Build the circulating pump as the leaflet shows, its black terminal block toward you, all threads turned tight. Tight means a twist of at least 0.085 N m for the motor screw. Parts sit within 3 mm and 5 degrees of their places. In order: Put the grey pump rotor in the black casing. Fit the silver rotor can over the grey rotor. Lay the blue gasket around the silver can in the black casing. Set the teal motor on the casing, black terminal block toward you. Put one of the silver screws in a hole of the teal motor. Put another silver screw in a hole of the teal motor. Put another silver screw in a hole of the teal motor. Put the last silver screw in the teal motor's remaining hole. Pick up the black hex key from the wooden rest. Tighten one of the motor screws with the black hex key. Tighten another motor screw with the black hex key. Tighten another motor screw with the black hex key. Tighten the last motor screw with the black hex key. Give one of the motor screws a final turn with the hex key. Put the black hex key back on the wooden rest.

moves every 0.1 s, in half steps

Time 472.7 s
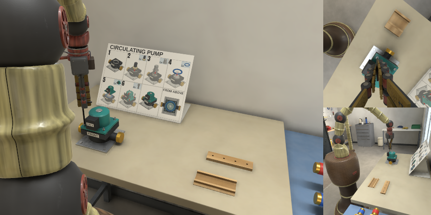C529 R436612450500600500483500599004e451480366

R501496490500626500500
R498496488500628500500
R499496490498628500500
R497496490498626500500
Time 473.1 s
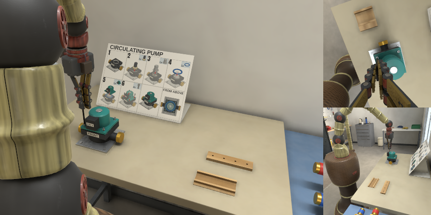C529 R436612449500600500557500582004e451479365

R497496492498618500500
R497496492500578500500
Re496500517
hold
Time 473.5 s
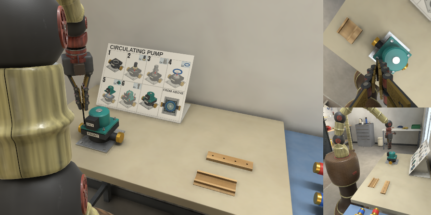C529 R435612448500600501592500539004e450478364

R502496498498500498500
hold
hold
R501490496500492500500
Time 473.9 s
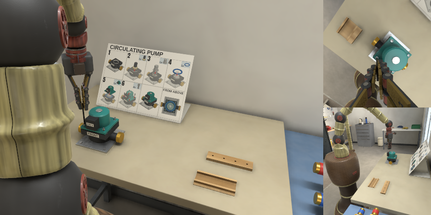C529 R435612449500600500592500539004e450478365

R501482496500478500500
R504482497500440500500
R504490501500402500500
R505496503500382500500
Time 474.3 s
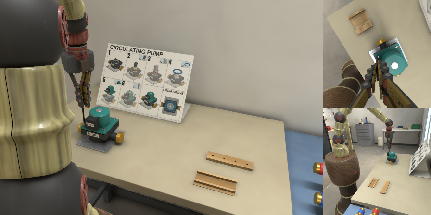C529 R436610449500600500563500577004e451478364

R505498505502376500500
R503496506502376500500
R503496504502374500500
R498496502502374498500
